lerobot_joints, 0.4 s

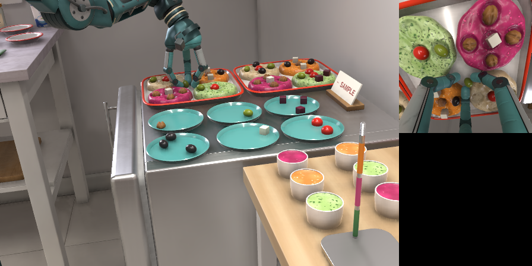R joints -57 36 61 -40 -91 -99, 411 385 873, 0 0 -100, -90 44 0, 24, tips 0 -21 153, 18 10 152, -18 10 153. Torso joints 727. Base. Camera 601 -752 1235, -14 90 -41, 99 11 -8
{"j1.pos": -57.3, "j2.pos": 36.3, "j3.pos": 60.7, "j4.pos": -39.8, "j5.pos": -91.0, "j6.pos": -99.4, "grip.pos": 16, "thumb_x.pos": 0.0, "thumb_y.pos": -20.6, "thumb_z.pos": 152.8, "index_x.pos": 17.6, "index_y.pos": 10.2, "index_z.pos": 152.5, "middle_x.pos": -17.5, "middle_y.pos": 10.1, "middle_z.pos": 152.7, "t1.pos": 726.8, "forward.pos": 0.0, "left.pos": 0.0, "turn_left.pos": 0.0}

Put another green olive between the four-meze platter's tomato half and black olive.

{"j1.pos": -57.3, "j2.pos": 36.3, "j3.pos": 60.6, "j4.pos": -39.8, "j5.pos": -91.0, "j6.pos": -99.4, "grip.pos": 11, "thumb_x.pos": 0.0, "thumb_y.pos": -15.1, "thumb_z.pos": 152.8, "index_x.pos": 13.6, "index_y.pos": 8.2, "index_z.pos": 152.5, "middle_x.pos": -13.0, "middle_y.pos": 7.6, "middle_z.pos": 152.7, "t1.pos": 726.8, "forward.pos": 0.0, "left.pos": 0.0, "turn_left.pos": 0.0}
